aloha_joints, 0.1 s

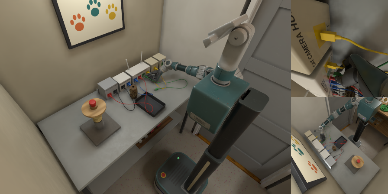R joints 41 36 -40 51 103 -56 105, 683 -213 43, 56 83 -3, -6 0 -100, 2, tips 13 34 125, 16 56 127, 6 45 65, -10 43 58, -22 41 52. Torso joints 767. Base. Camera -91 598 961, 48 -49 -73, -70 -71 2
[0.707, 0.628, -0.695, 0.882, 1.792, -0.971, 1.829, 0.02, 0.013, 0.034, 0.125, 0.016, 0.056, 0.127, 0.006, 0.045, 0.065, -0.010, 0.043, 0.058, -0.022, 0.041, 0.052, 0.767, 0.000, 0.000, 0.000]

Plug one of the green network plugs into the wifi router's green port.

[0.733, 0.625, -0.712, 0.861, 1.789, -1.014, 1.909, 0.00, 0.016, 0.044, 0.122, 0.018, 0.045, 0.123, 0.006, 0.044, 0.066, -0.010, 0.043, 0.057, -0.021, 0.041, 0.052, 0.767, 0.000, 0.000, 0.000]
